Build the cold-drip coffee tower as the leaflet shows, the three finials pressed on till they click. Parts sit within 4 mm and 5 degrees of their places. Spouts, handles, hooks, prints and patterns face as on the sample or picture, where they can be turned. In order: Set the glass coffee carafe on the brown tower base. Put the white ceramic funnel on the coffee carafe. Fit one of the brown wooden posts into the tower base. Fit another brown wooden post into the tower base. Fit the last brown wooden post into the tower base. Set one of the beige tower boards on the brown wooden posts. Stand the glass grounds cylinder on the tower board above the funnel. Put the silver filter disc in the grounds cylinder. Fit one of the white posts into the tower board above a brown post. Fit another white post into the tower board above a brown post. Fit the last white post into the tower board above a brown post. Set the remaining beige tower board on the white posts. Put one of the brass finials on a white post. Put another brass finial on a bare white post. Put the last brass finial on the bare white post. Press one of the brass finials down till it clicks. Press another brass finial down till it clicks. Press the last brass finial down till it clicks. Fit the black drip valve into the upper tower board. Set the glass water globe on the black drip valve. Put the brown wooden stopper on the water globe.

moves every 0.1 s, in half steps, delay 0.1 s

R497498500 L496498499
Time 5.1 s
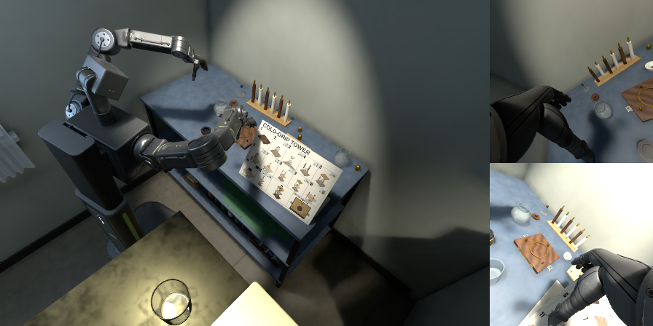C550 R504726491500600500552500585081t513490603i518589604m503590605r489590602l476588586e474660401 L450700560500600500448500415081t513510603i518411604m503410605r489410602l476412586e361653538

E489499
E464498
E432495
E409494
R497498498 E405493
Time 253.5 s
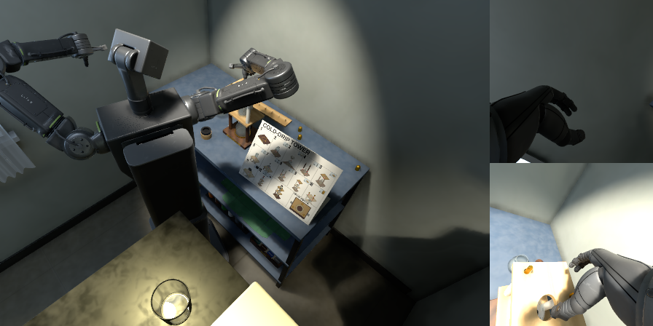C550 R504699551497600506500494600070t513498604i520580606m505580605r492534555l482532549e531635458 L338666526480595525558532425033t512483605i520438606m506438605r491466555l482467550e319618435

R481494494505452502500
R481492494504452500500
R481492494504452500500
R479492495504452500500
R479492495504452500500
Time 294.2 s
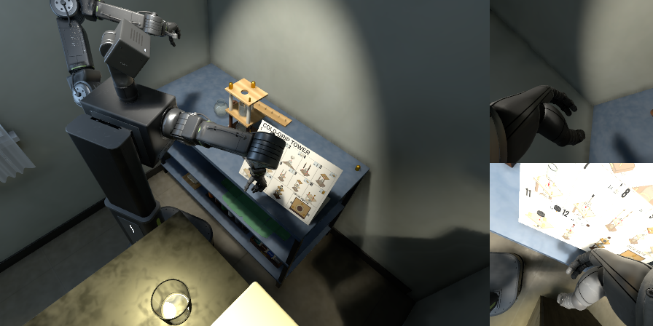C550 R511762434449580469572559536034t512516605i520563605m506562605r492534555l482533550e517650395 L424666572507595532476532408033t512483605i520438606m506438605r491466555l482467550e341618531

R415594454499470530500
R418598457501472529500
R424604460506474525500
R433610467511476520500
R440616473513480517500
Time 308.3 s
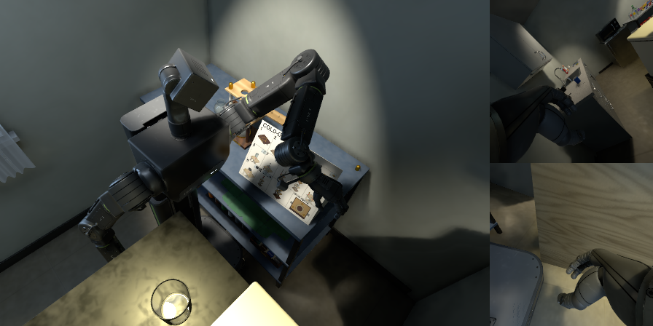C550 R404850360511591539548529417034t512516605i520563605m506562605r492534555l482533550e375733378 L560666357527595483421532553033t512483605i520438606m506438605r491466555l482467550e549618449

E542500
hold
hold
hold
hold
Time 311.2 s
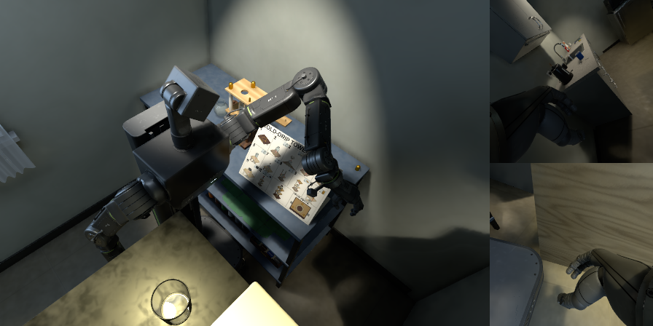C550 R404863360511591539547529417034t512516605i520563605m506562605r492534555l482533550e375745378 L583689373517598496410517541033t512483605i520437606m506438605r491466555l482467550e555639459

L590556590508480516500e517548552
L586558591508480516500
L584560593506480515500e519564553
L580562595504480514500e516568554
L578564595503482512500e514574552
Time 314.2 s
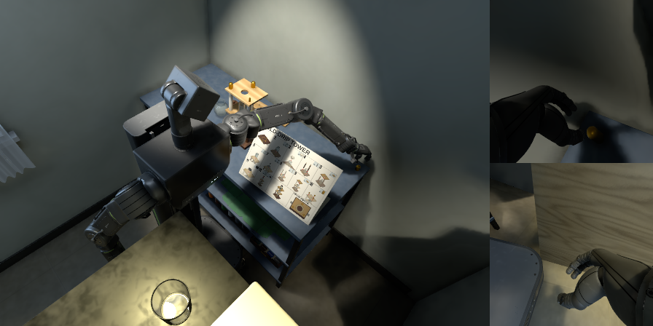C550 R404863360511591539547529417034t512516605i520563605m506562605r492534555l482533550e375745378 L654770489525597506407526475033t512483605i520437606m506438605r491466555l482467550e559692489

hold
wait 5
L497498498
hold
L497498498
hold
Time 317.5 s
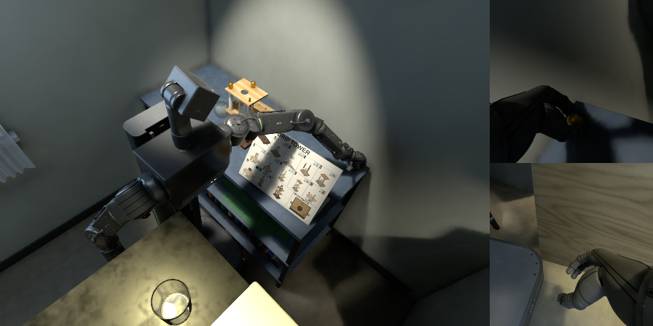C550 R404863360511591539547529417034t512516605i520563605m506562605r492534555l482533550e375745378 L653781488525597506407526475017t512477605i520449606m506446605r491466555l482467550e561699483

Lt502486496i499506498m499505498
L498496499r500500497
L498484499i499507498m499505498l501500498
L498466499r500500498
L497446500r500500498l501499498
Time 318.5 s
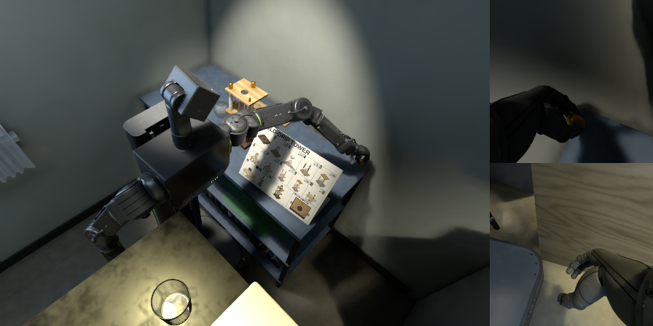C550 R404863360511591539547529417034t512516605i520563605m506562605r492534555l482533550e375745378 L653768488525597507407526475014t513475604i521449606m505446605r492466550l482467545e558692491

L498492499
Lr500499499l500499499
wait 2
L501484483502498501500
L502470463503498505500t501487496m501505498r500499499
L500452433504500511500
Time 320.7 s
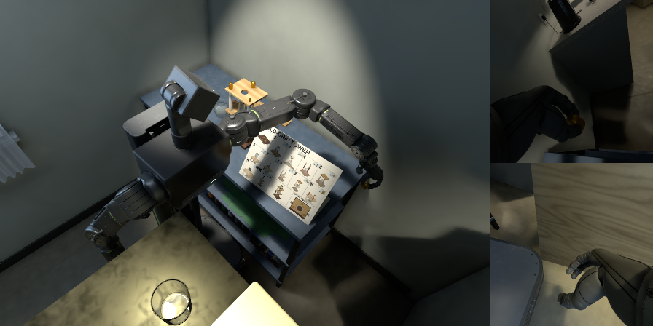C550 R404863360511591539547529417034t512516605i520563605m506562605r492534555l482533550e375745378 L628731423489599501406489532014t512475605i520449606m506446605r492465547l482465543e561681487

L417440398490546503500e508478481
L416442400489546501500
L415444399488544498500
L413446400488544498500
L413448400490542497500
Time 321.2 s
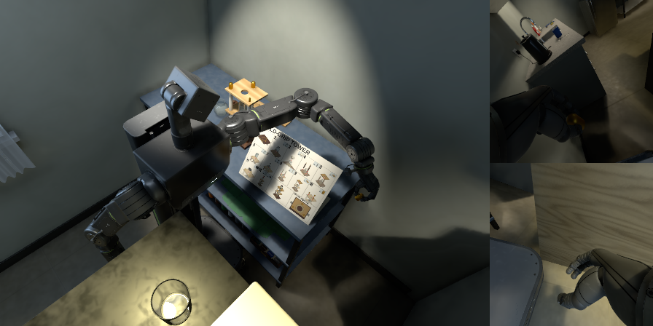C550 R404863360511591539547529417034t512516605i520563605m506562605r492534555l482533550e375745378 L612719402488599498422491562014t512475605i520449606m506446605r492465547l482465543e562677483

L412450399488540496500
L412452399488538493500
L411452400488536493500e515478453
L411452400488532493500e514472447
L411452400488530490500e513470439
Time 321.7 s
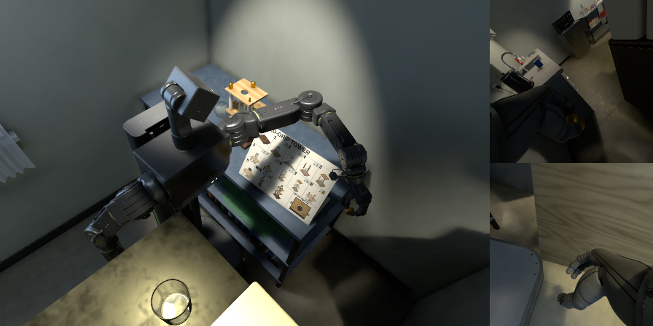C550 R404863360511591539547529417034t512516605i520563605m506562605r492534555l482533550e375745378 L594709381491599494443500582014t512475605i520449606m506446605r492465547l482465543e565674475

L411452400488528490500e512472438
L411452400488528490500e509472431
L411452400486526489500e506470428
L411454403486524489500
L408454404487522487500
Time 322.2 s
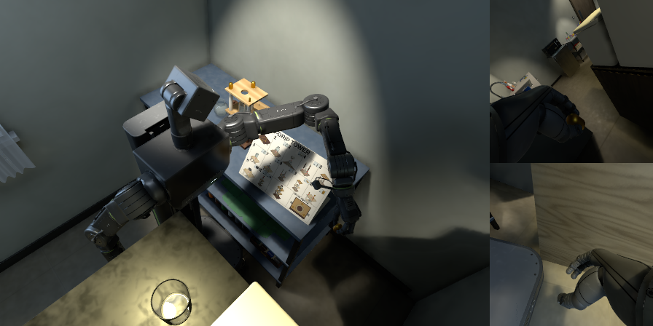C550 R404863360511591539547529417034t512516605i520563605m506562605r492534555l482533550e375745378 L576699360496599488461510592014t512475605i520449606m506446605r492465547l482465543e568668461

L408452406487520487500
L409452409487518487500
L414456416486516489500e487470423
L426464433488514490500e486472438
L442472451491510493500
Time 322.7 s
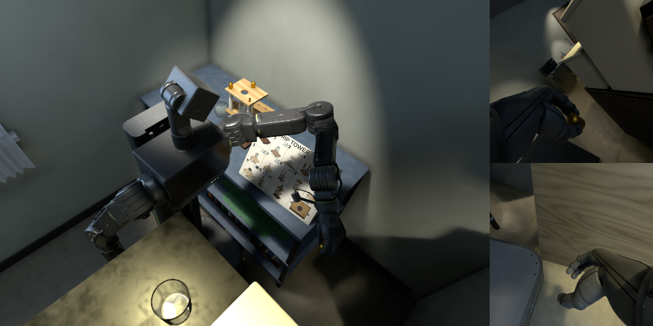C550 R404863360511591539547530417034t512516605i520563605m506562605r492534555l482533550e375745378 L556689338503598478477522595014t512475605i520449606m506446605r492465547l482465543e566660442

L466482473
hold
hold
Lt503487496i499506498r499499499l500499500
hold
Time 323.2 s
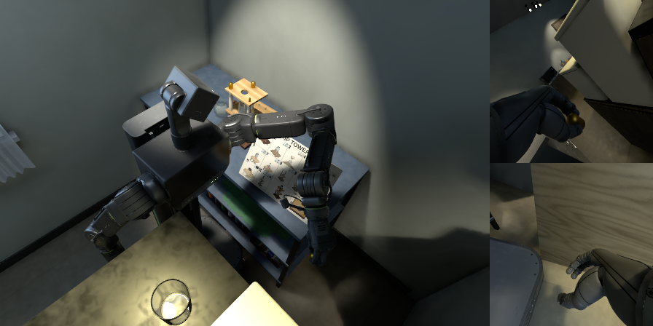C550 R404863360511591539547530417034t512516605i520563605m506562605r492534555l482533550e375745378 L551686333505597475481525595014t512475605i520449606m506446605r492465547l482465543e565659438

hold
hold
hold
L498498506
hold
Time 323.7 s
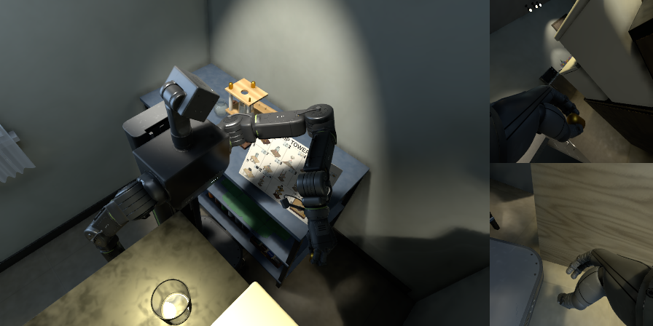C550 R404863360511591539547530417034t512516605i520563605m506562605r492534555l482533550e375745378 L551686333505597475481525595014t513475605i520449606m506446605r491464547l482465543e565659438

hold
hold
Lt500487496
hold
hold
B498499504
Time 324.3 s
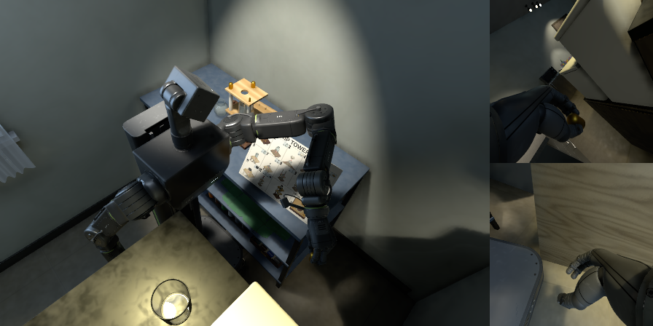C550 R404863360511591539547530417034t512516605i520563605m506562605r492534555l482533550e375745378 L551686333505597475481525595014t513474605i520449606m506446605r491464547l482465543e565659438

B493497515
B486495532
B479492548
B474489560
L496496504 B470487567
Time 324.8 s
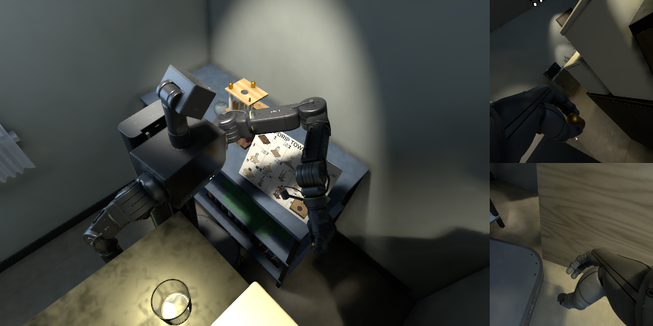C550 R405863359508591540554530421034t512516605i520563605m506562605r492534555l482533550e374745374 L553686344507597476473525593014t513474605i520449606m506446605r491464547l482465543e558659451

B469487570
B470488568
B473489562
B478491551
B484493537
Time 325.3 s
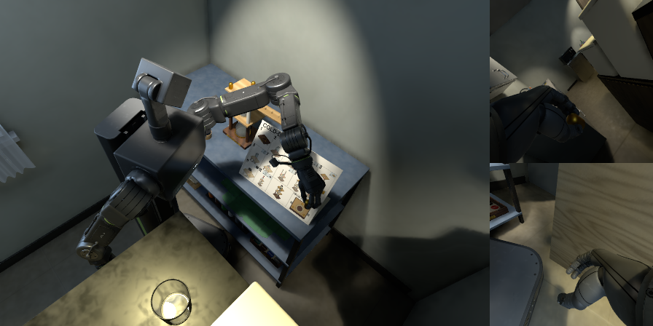C550 R405863356497591540573529438034t512516605i520563605m506562605r492534555l482533550e372745362 L552686381513597478450526583014t512474605i520449606m506446605r491464547l482465543e528659486

B491496521
B496500511
B495503515
B488506531
B481508548
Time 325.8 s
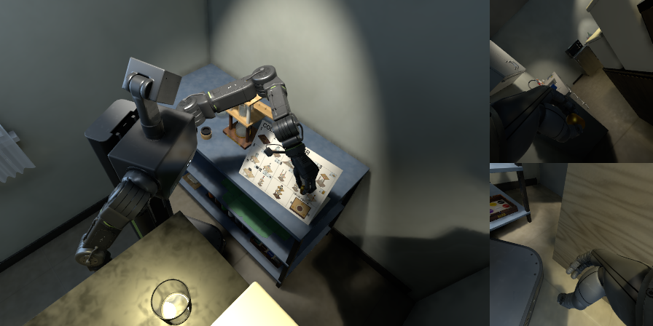C550 R407863355494591540578530444034t512516605i520563605m506562605r492534555l482533550e373745360 L552687391515597480443525578014t512474605i520449606m506446605r491464547l482465543e519659496

B476509560
B473510567
B472511571
B474510569
B476509562
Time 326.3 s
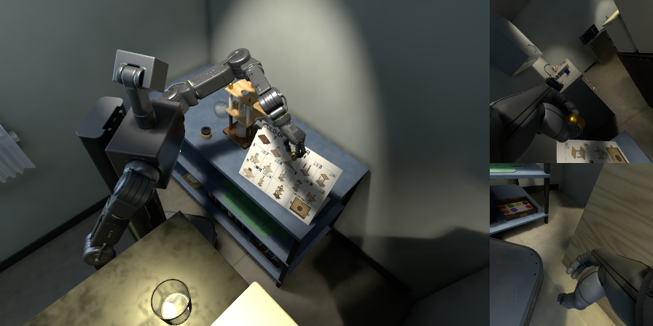C550 R412863363486591538587529461034t512516605i520563605m506562605r492534555l482533550e378745360 L546686428519597483428526565014t512474605i520449606m506446605r491464547l482465543e495659521

L500500498 B480508550
B486506536
B493503519
B498503511
B498507517
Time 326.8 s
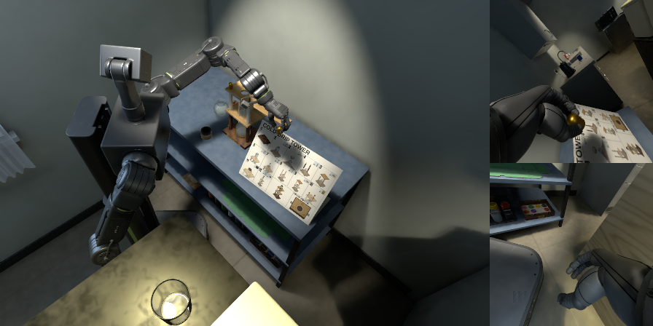C550 R415862369480592535593529476034t512516605i520563605m506562605r492534555l482533550e383745361 L536686456522597486419526552014t512474605i520449606m506446605r491464547l482465543e471659539

B496513533
B493520549
B490525561
B489528568
B489528570
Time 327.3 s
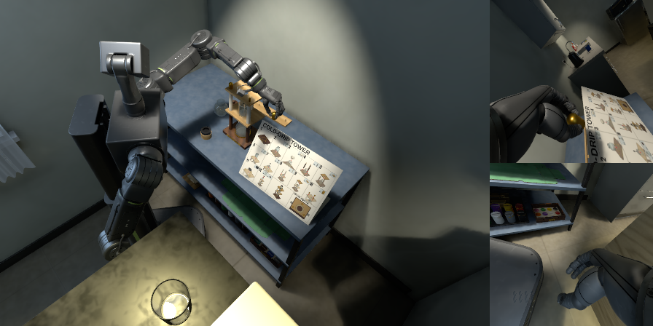C550 R423863381475591532595529491034t512516605i520563605m506562605r492534555l482533550e393745369 L529686486523597490411526539014t512474605i520449606m506446605r491464547l482465543e447659561

B490527568
B490524560
B492519548
B495513533
B498506516
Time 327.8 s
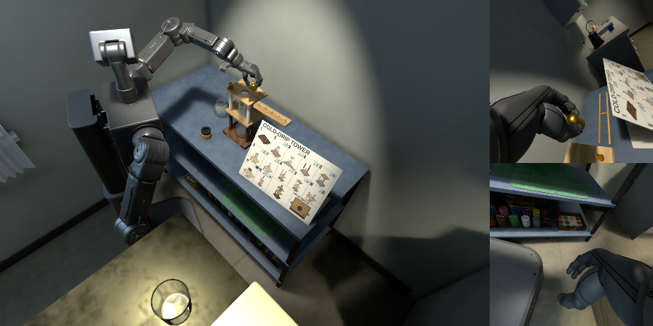C550 R429862400469592525595529512034t512516605i520563605m506562605r492534555l482533550e402745380 L510686525525597495405526519014t512474605i520449606m506446605r491464547l482465543e417659579

hold
hold
hold
hold
hold
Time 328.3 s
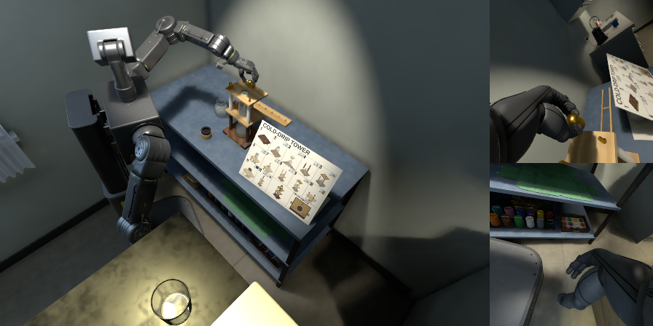C550 R430863401468591525595530513034t512516605i520563605m506562605r492534555l482533550e402745381 L509686527525597496405525517014t512474605i520449606m506446605r491464547l482465543e417659580

E495500
E478501
E449503
E416506
E385508
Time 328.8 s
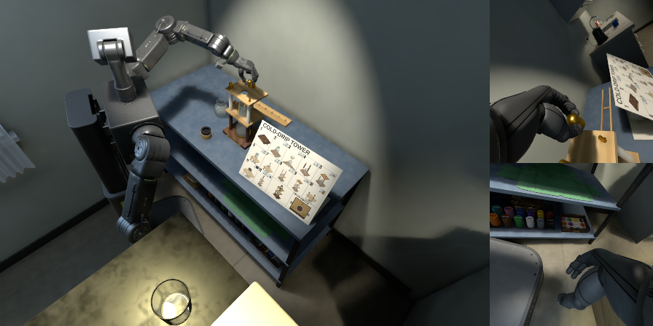C550 R430863401468591525595530513034t512516605i520563605m506562605r492534555l482533550e402745381 L509686527525597495405525517014t512474605i520449606m506446605r491464547l482465543e417659580

E362510
E350510
E349511
E361510
E382508
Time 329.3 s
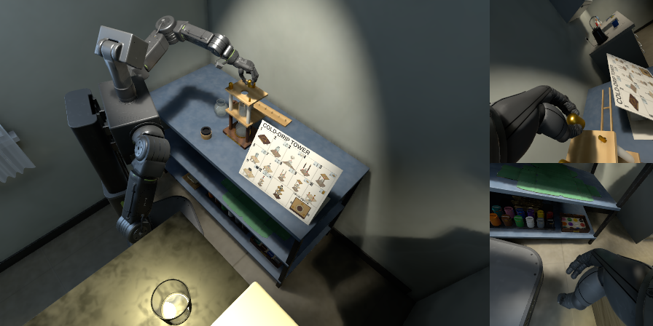C550 R430863401468591525595530513034t512516605i520563605m506562605r492534555l482533550e402745381 L509686527525597495405525517014t512474605i520449606m506446605r491464547l482465543e417659580

E414506
E449503
hold
hold
hold
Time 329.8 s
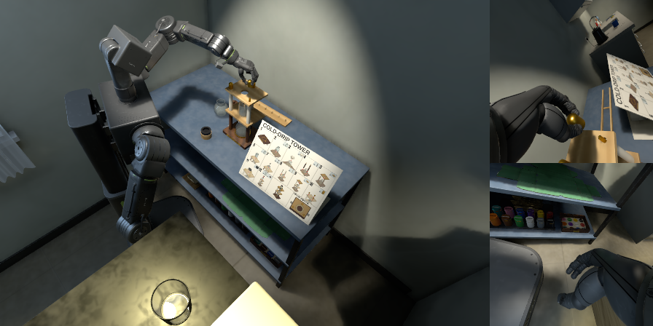C550 R430863401468591525595530513034t512516605i520563605m506562605r492534555l482533550e402745381 L509686527525597495405526517014t512474605i520449606m506446605r491464547l482465543e417659580

hold
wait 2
L498484499
L498474499
L500486497503500500500
L499514494504502501500
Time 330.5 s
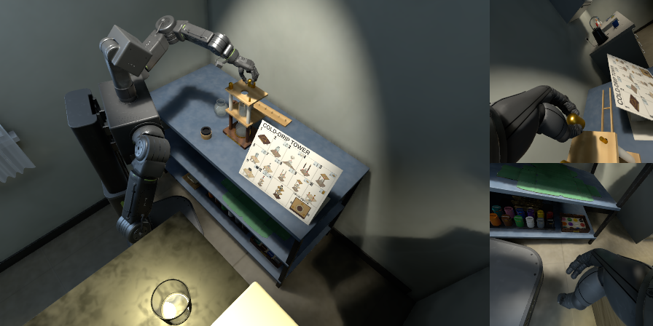C550 R430863401468591525595529513034t512516605i520563605m506562605r492534555l482533550e402745381 L509684527525597495405526517014t512474605i520449606m506446605r491464547l482465543e417658579

L501546496
L501564496504502501500
L498562499
L497548498503500500500
L496530499
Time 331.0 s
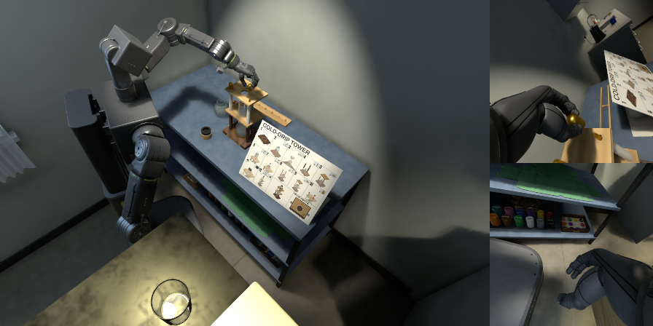C550 R430863401468591525595530513034t512516605i520563605m506562605r492534555l482533550e402745381 L510693527525597498405525519014t512474605i520449606m506446605r491464547l482465543e418661580

L496516499
hold
hold
hold
hold
hold
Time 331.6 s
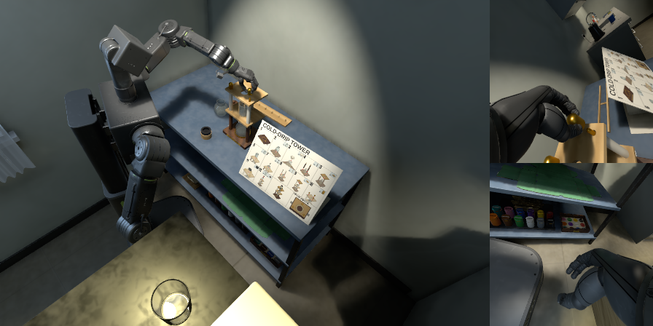C550 R430863401468591525595529513034t512516605i520563605m506562605r492534555l482533550e402745381 L509697527525597499405524519014t512474605i520449606m506446605r491464547l482465543e418663580

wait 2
L498508499e501496498
L500516500499500502500t502487496m499505499
L500524500
L500528500
L497528500
L496524499498500499500
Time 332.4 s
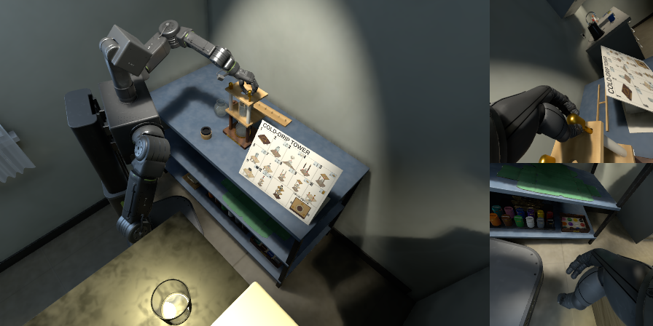C550 R430863401468591525595530513034t512516605i520563605m506562605r492534555l482533550e402745381 L510700527524597498405524519014t513474605i520449606m505446605r491464547l482465543e419664580

L496516499
hold
hold
hold
hold
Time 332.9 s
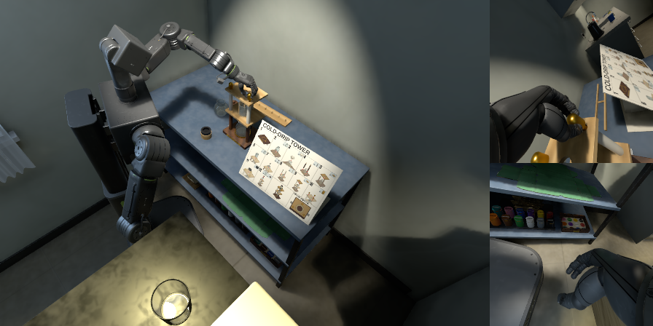C550 R430863401468591525595529513034t512516605i520563605m506562605r492534555l482533550e402745381 L510704527524597497405524519014t513474605i520449606m505446605r491464547l482465543e419666581

L498504499
L498512499
L498518499
L497520500
hold
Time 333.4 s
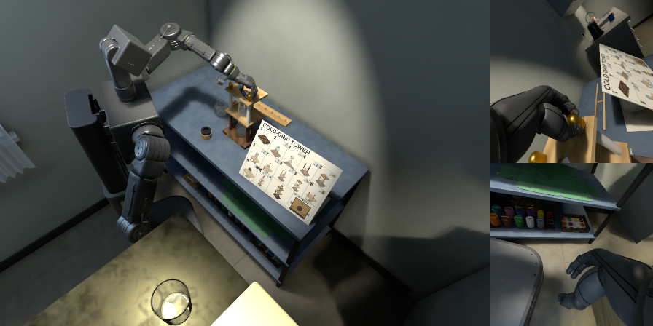C550 R430863401468591525595529513034t512516605i520563605m506562605r492534555l482533550e402745381 L510706526524597497405524519014t513474605i520449606m505446605r491464547l482465543e419667581

L497506500
hold
hold
Lt500491497i499505498m500504498
Lt500497499i500502499m500501499
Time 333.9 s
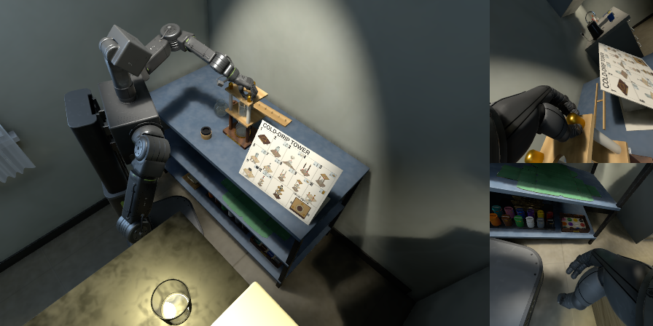C550 R430863401468591525595529513034t512516605i520563605m506562605r492534555l482533550e402745381 L510707526524597497405525519014t513474604i520449606m505446606r491464547l482465543e419668581

Lt500501500i500499500m500499500
Lt500501500i500499500
Lt500502500i500498500m500498500
Lt500502500i500498500m500498500
Lt500506500i500493500m500495500r500501501l500501501
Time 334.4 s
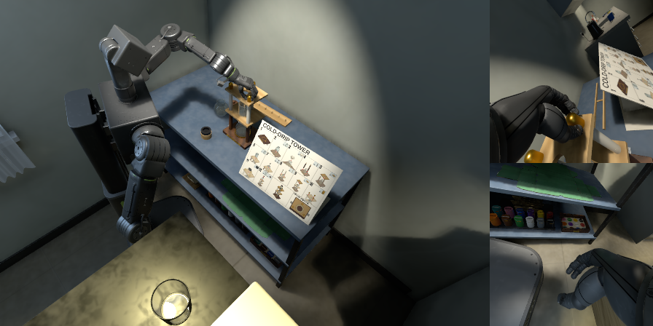C550 R430863401468591525595529513034t512516605i520563605m506562605r492534555l482533550e402745381 L510707527524597497405524519019t513476604i521446606m505444605r491464547l482465543e419668581

Lt500508500i499491500m500493500l500500502
Lt500506500m500495500r500502505l500501503
Lr500501503l501502505
Lr500501506l501501503
Ll500500502
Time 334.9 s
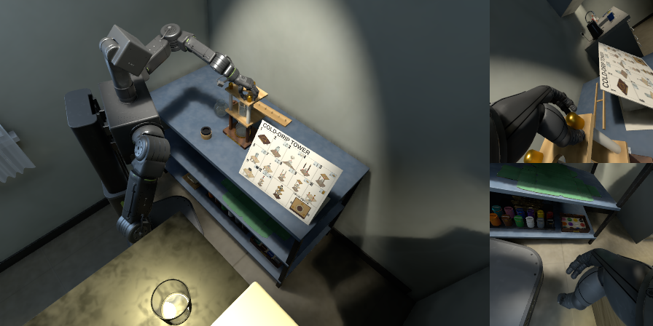C550 R430863401468591525595530513034t512516605i520563605m506562605r492534555l482533550e402745381 L510707527524597497405524519034t512483604i520437606m505437605r491466551l482466547e419668581

L498496499r500500504l500500501
L498486499l500500501
L498472499
L501458498498502496500l501500501
L508450496496506492500
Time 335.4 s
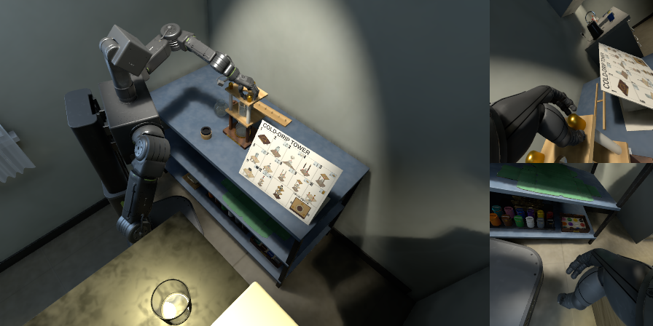C550 R430863401468591525595530513034t512516605i520563605m506562605r492534555l482533550e402745381 L510706526524597497405524519034t512484604i520437606m505437605r491466555l481466549e419667581

L515452494495510486500
L520462493493512482500l500501501e497498500
L520472490493512482500
L518480493494510485500
L509486494496506489500
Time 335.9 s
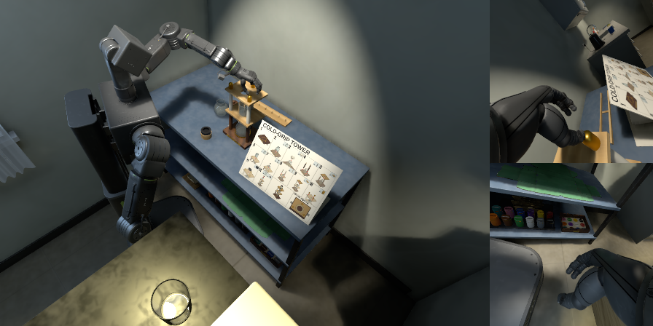C550 R430863401468591525595529513034t512516605i520563605m506562605r492534555l482533550e402745381 L514697525533594492409534524034t512484604i520437606m505437605r491466556l482467550e419666581

hold
hold
L497498500
hold
hold
Lt504498500i501497500
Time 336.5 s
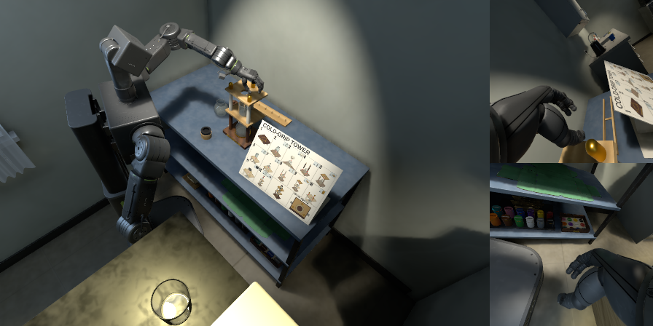C550 R430863401468591525595530513034t512516605i520563605m506562605r492534555l482533550e402745381 L515696524536593489411538525034t512484604i520437606m505437605r491466556l482467550e419667581

Lt525486498i502481499m500490502r500501504l501500501
Lt541469488i502464492m500474502r499493529l500500512
Lt540453474i502453481m499446489r496457545l493481534
Lt518446463i501463480m499447481r494420527l484447531
Lt495454466i500478484m499465482r495419498l484432509
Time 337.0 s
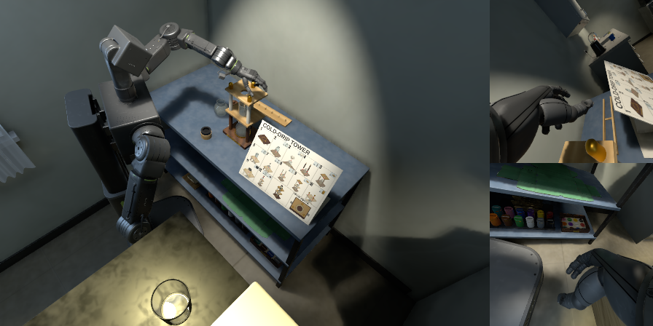C550 R430863401468591525595529513034t512516605i520563605m506562605r492534555l482533550e402745381 L515696524536593489411538525040t558449589i522395595m505398604r489447596l481461575e419667581

Lt487473480i500491491m499487490l488449491
Lt491489492i500495495m499494493l498476486
Lt494497500r500495495l500492493
L497508500i500499499
L497524500
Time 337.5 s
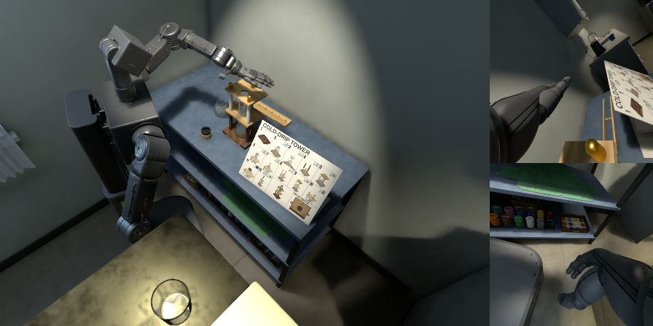C550 R430863401468591525595529513034t512516605i520563605m506562605r492534555l482533550e402745381 L515696524536593490411538525025t548413562i523379581m503372586r485378582l466398573e419667581

L497544500t499500500l500500499
L498560499t501500500
L497572500t500500499r500500499
L497576500
L496574499r500500499e506538502
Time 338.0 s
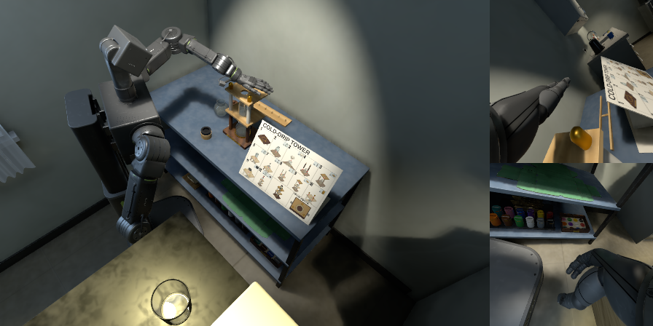C550 R430863401468591525595530513034t512516605i520563605m506562605r492534555l482533550e402745381 L515708525536593490411538525025t547413562i522380582m503372585r485378582l466397571e419674582

L496570499r499500500
L496558499r500500501
L498546499
L498532499
L498526499r500501500
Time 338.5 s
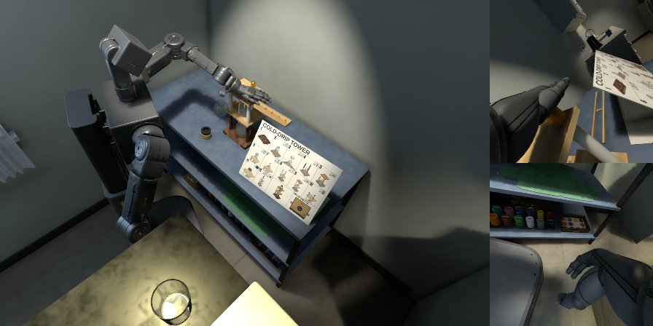C550 R430863401468591525595529513034t512516605i520563605m506562605r492534555l482533550e402745381 L515720525536593490411538525025t546413562i522380582m503372585r485378582l466397571e420680582

L498524499r500499499
L498530499r500500499
L499530502
L500528503t502501500
hold
